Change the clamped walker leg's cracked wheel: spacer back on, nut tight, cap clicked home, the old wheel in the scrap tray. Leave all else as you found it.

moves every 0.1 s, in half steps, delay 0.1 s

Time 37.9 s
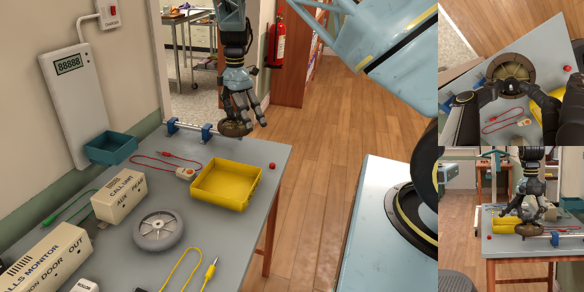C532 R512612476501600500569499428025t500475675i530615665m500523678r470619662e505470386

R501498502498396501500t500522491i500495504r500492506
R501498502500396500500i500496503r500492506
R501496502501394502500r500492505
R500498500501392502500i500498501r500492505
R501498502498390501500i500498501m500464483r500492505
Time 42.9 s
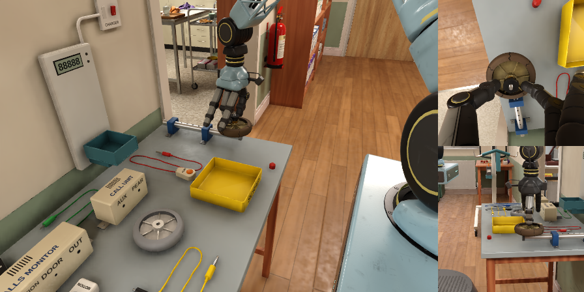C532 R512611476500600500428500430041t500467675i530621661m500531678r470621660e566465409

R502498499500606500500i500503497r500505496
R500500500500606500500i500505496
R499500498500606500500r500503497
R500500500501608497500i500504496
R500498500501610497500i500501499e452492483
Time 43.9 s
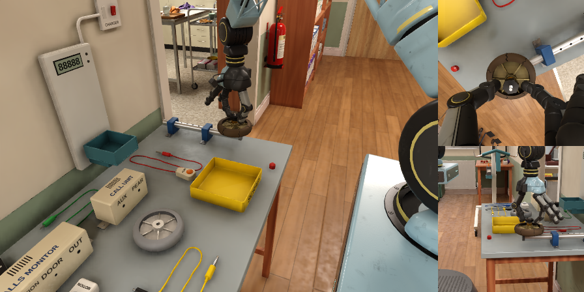C532 R512611476500600499458500591041t500467675i530625657m500531678r470624657e542461400

R502500499502610499500
R500500500502612499500
R499500498500612500500
R500500500500610500500
R500500500499610498500
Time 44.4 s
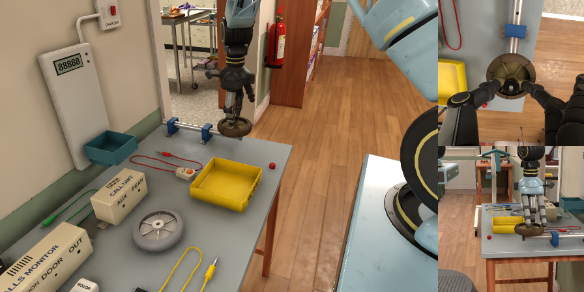C532 R512611476500600500551500586041t500467675i530625657m500531678r470624657e529462395

R500500500501608497500
R497500499502606499500
R500498500502606499500
R500500500500606500500
R500502500500606500500
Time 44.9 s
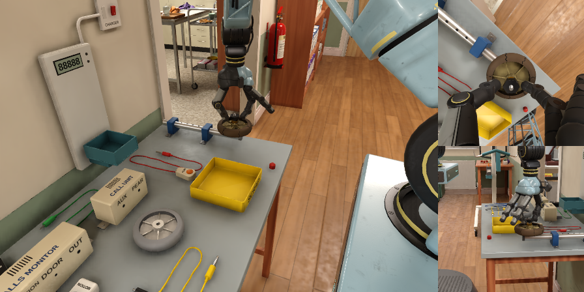C532 R512611476500600500600500509041t500467675i530625657m500531678r470624657e517465390

R500500500502606499500
R500498500501606497500
R499500498499606498500
R500502500500604500500
R502502499500602500500
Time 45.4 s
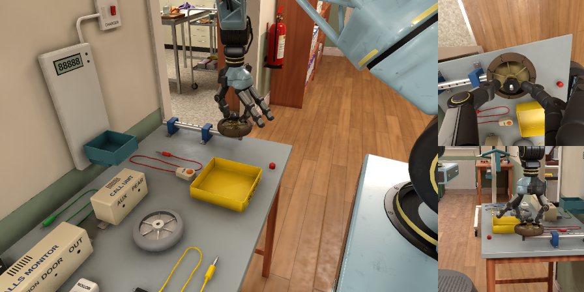C532 R512612476500600500567500426041t500467675i530625657m500531678r470624657e504471386

R500500500502572499500
R500500500500534500500
R500498500500508500500
hold
hold
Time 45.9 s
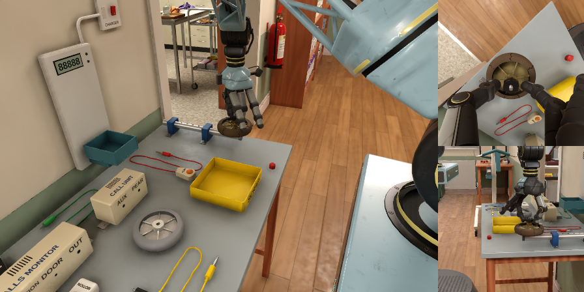C532 R512612476500600500539500408041t500467675i530625657m500531678r470624657e500473384

R500500500
hold
hold
R500500500
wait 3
R502500499500496500500t500502500m500498500
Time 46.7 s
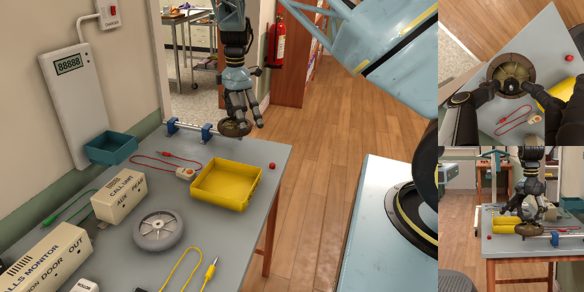C532 R512612476500600500540500408041t500467675i530625657m500531678r470624657e500473384

R502498499500494500500t500504500m500496500
R500498500500492500500m500496500
R500498500500492500500t500504500m500496500
R500498500500490500500t500504500m500496500
R502498499500488500500t500504500m500496500
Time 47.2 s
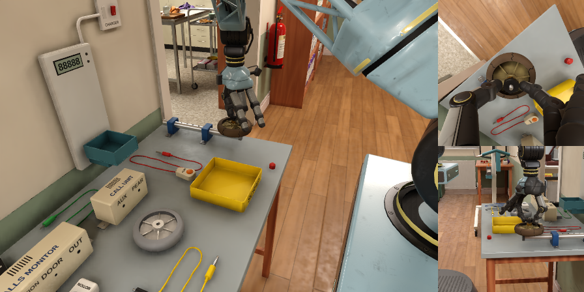C532 R512611476500600500546500411031t500472675i530625657m500526678r470624657e501473385

R500498500500478500500t500504500m500496500
R500498500500466500500t500499500m500499500
R500498500500460500500t500508498i500496503m500487496r500497503
R499498498500456500500t500516494i500493506m500474489r500493506
R500498500500436500500t500523491i500493506m500466484r500493506
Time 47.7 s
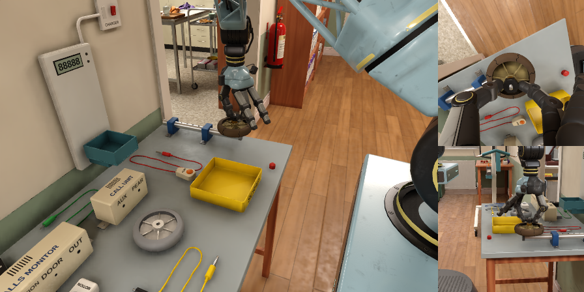C532 R512611476500600500568500427026t500474675i530621660m500523678r470622660e505470386

R500498500500414500500i500492506r500492506
R500498500500400500500t500523491i500492506m500466484r500492506
R500498500500394500500t500522491i500492506r500492506
R500496500498392501500i500492505r500492505e559476520
R502498499498392501500i500492505r500492505
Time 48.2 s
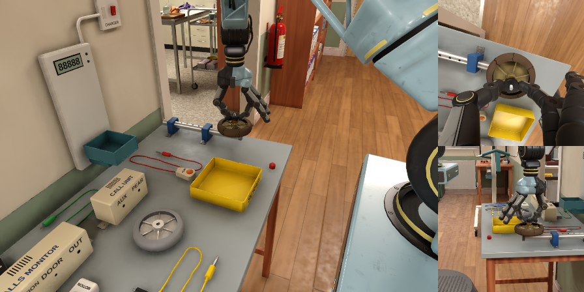C532 R512611476501600500600499503024t500475675i530609669m500523677r470610669e515465390

R500498500498394501500i500492505r500492505
R500498500501394502500i500492504r500492504
R500498500499394503500
R502496499498390501500
R500498500498388501500i500496502r500495502
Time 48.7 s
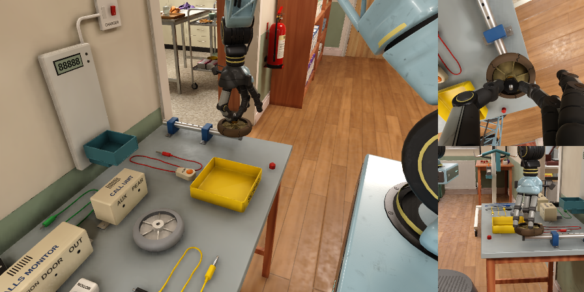C532 R512611476500600500557500582024t500475675i530598675m500523677r470599674e528462394

R500498500500388500500
R500498500498390501500
R500498500498388501500
R500498500498388501500
R502498499499388503500
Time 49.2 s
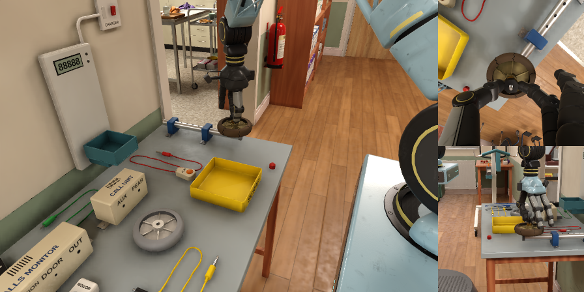C532 R512611476501600500464500593024t500475675i530595676m500523677r470595676e541460399

R500498500498388501500
R500498500498388501500
R500498500500388500500
R500498500500390500500
R500498500498392501500
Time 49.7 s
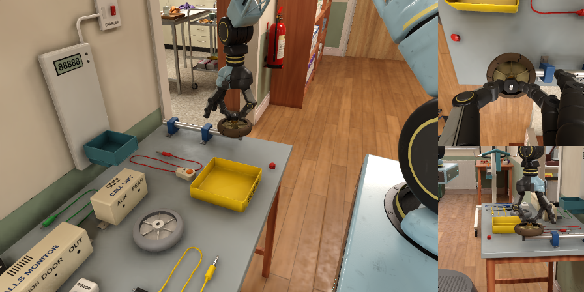C532 R512611476500600500403500523024t500475675i530595676m500523677r470595676e553461404

R500498500498392501500e557512521
R500498500498392501500
R500498500500392500500
R500498500500394500500
R500496500500394500500
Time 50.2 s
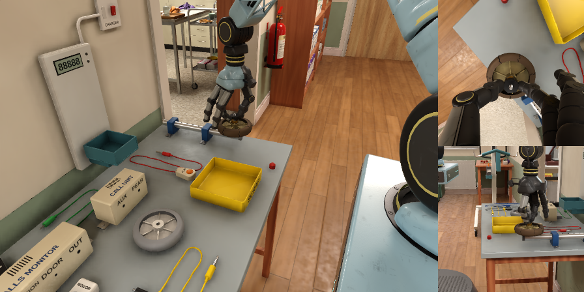C532 R512610476500600500424500435024t500475675i530595676m500523677r470595676e566464408

R500496500498396501500
R500494500500396500500
R500494500500398500500
R499492498500398500500e551522518
R500492500498398501500e553526517
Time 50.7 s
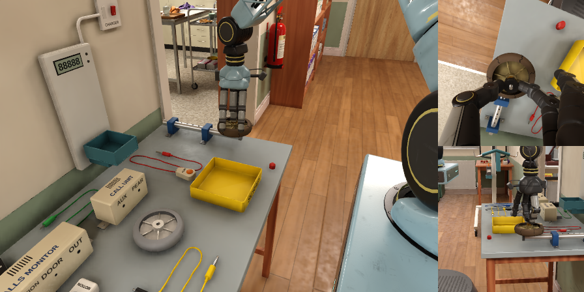C532 R512610476501600500503500400024t500475675i530595676m500523677r470595676e577469413

R500494500498398501500e550526516
R500494500501406502500
R500494500501440502500
hold
hold
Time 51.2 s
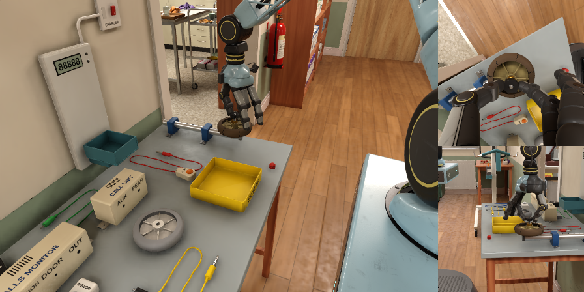C532 R512609476500600500561500421024t500475675i530595676m500523677r470595676e586474416

R499500498
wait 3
R499500498
hold
hold
R499498498
R499490498
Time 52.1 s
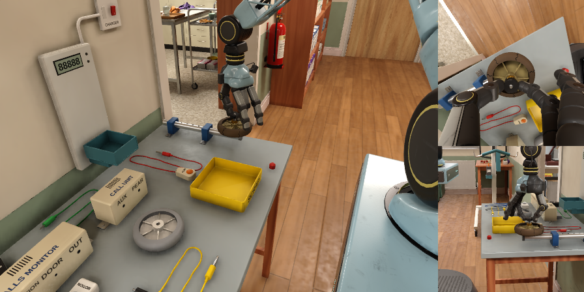C532 R512609476500600500561500421024t500475675i530595676m500523677r470595676e585474416

R499480498
R499466498
R504460498500504500500
R517462494500524500500
R536472487500548500500
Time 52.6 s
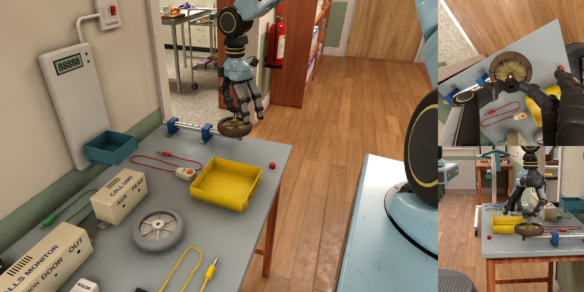C532 R513602475500600500556500417024t500475675i530595676m500523677r470595676e586469412

R550482485499570498500
R556490482499582498500
R557496481500590500500
R559500480500592500500
R561502479500592500500
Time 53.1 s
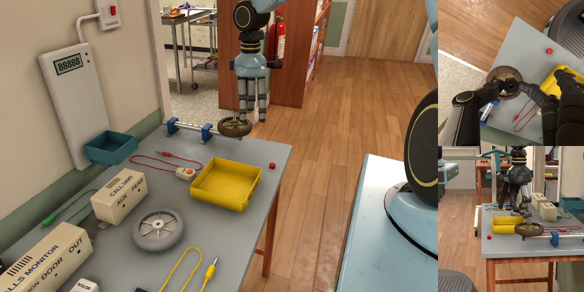C532 R526600471500600500489500401024t500475675i530595676m500523677r470595676e586458403

R557508481499588498500
R556514482499580498500e494478478
R553520481499568498500e498488487
R552534484500544500500
R544550485500520500500
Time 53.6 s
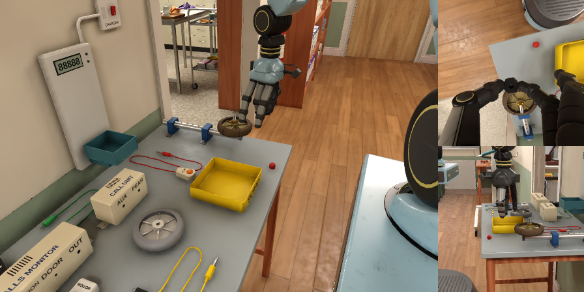C532 R540604467500600500433500426024t500475675i530595676m500523677r470595676e585453398

R534576488
R524598490
R512606497
R506600499
R500580500
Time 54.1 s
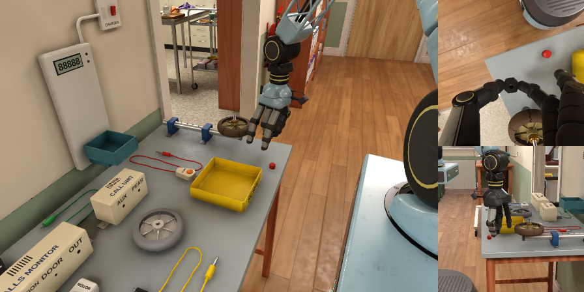C532 R546627465500600499431499428024t500475675i530595676m500523677r470595676e584465409

R499560498502500499500
R499538498
R499524498
R500512500
hold
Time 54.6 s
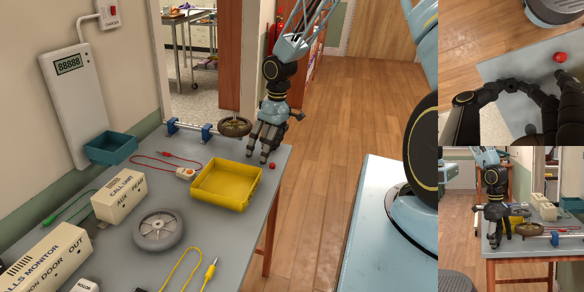C532 R545636465500600500431500428024t500476675i530595676m500523677r470595676e581470413

hold
Rt500511497m500482494
Rt500501500m500499500
Rt500499500m500501500
hold
Rt500499500
Rt500498500m500501500
Rt500494501i500502499m500505501r500502499
Rt500490501i500515492m500509501r500515492
Rt500488502i500520488m500510502r500517491
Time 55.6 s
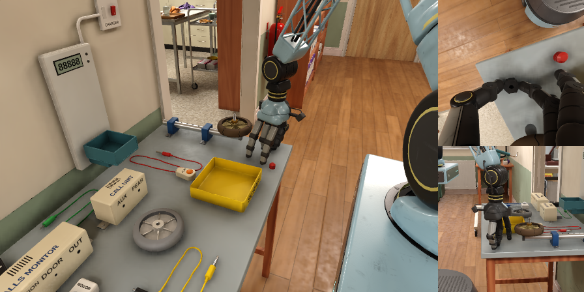C532 R545636465500600500431500428030t500473674i530600674m500526676r470599674e581470413

Rt500487502i500520487m500511502r500516490
Rt500488502i500515489m500511502r500515489
Rt500489502i500510492r500513490
R502502499m500510503
R502492499t500497501i500503497m500503501r500505496
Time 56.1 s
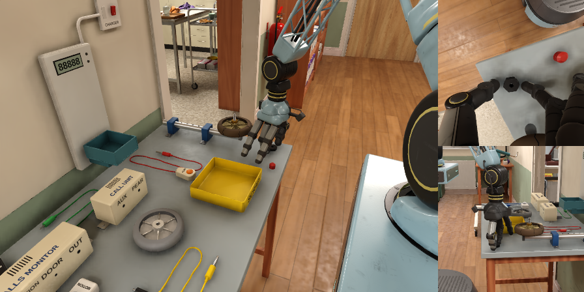C532 R545636465500600500431501428048t500462675i530623659m500533677r470623659e581470413

R502478499t500509499i500498502m500488498r500498501
R499458498t500520495i500492506m500472491r500493506
R500438500t500526492m500465486r500492506
R500426500t500496501i500504496m500511503r500504497
R500424500
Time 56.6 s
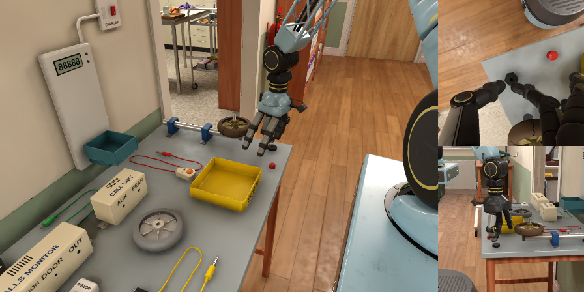C532 R546625465500600500431500428007t500479671i530618662m500509670r470619662e584463407

R500428500
R498438501
R498448501
R499464498
R500482500
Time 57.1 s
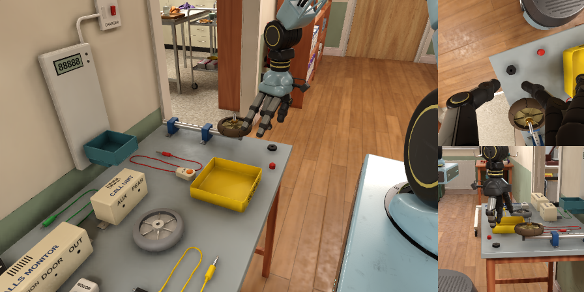C532 R545610465500600500431500428044t500465675i530624657m500532678r470625657e586454399

hold
hold
hold
hold
Rt500492504m500509503
Rt500473506m500527505
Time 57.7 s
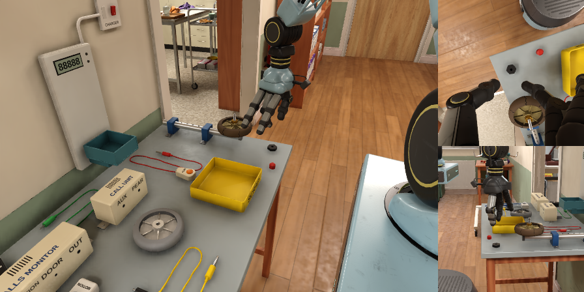C532 R545609465500600500431500428048t500464676i530624657m500534679r470625657e586454399

Rt500454503m500540503
Rt500452497m500546497
Rt500468495m500533495
hold
Rt500490497
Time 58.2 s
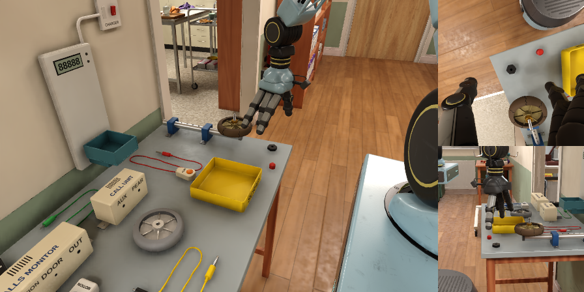C532 R545609465500600500431500428153t500412678i530624657m500589679r470625657e586454399

hold
R500496500t500499499m500499500
R500484500t500506500m500495500
R498470501t500509500m500492500
R492460502t500510499m500490499
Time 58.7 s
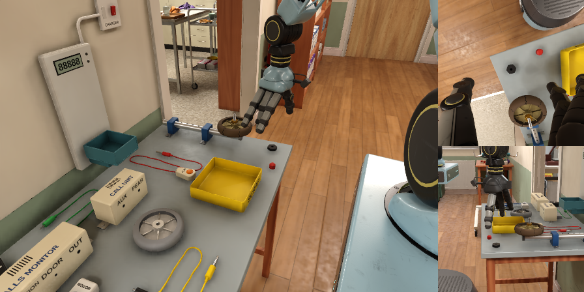C532 R545607465500600500431500428148t500413677i530624657m500584679r470625657e586453398

R483460506500502500500t500510499m500490499
R479470508500510500500t500509499m500490499
R476480510500520500500t500507500m500490500
R475488508500538500500t500506500m500490500
R473490509500554500500t500506500m500489501
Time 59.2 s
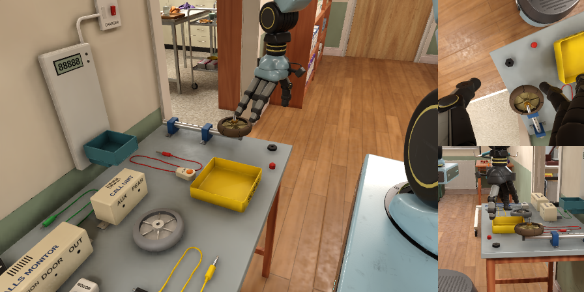C532 R540600467500600500422500438119t500426676i530624657m500568678r470625657e582450395

R473492509500570500500t500507499m500489500
R474492510500582500500t500508499m500489500e457496499
R473496509500588500500t500508500m500489500
R473496509500588500500t500508500m500489500
R471498509500588500500t500509500m500489495
